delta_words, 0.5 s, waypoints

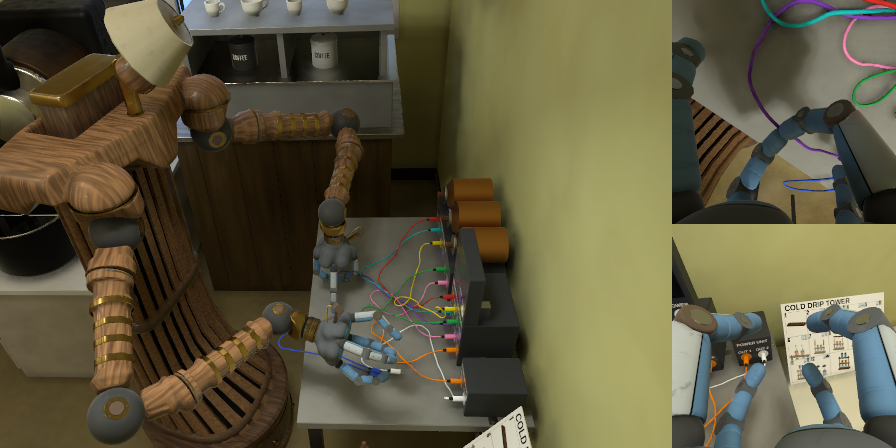R 78 1081 804, 94 18 -29, -33 70 -64, 76, tips 0 -48 179, 48 0 179, 0 47 179, -48 0 179. L -55 1266 1233, 0 100 -1, 100 0 -7, 0, tips 0 7 162, 116 0 177, 0 -8 162, -115 0 177. Base. Camera 1328, -3 64 77, 100 5 0

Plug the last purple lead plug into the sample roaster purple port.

R right 0 open 1t500500500i501500500m500500500r500500500 L down 6 away 9 tipaway 0 open 1t500477476i501500501m500534461r500500500 B500500500
